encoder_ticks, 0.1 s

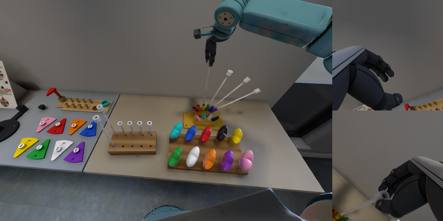R joints 109 48 -93 92 63 -85 59, 581 -314 370, -3 -14 -99, 95 -30 1, 12, tips 15 31 124, 24 58 125, 6 56 125. L joints 114 44 -44 90 63 -105 32, 507 300 656, 35 0 -94, -94 0 -35, 36, tips 15 -21 124, 24 -72 125, 7 -72 125. Torso joints 370. Base. Head -13 48. Camera 125 -18 625, 65 -15 -74, -23 -97 0
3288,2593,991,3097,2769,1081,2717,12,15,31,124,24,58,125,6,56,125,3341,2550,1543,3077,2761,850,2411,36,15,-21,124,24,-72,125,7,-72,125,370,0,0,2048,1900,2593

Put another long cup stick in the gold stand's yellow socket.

3281,2596,989,3102,2763,1086,2721,0,15,41,121,23,53,123,6,51,122,3341,2550,1543,3077,2761,850,2411,35,15,-22,124,24,-72,125,6,-72,125,370,0,0,2048,1900,2593
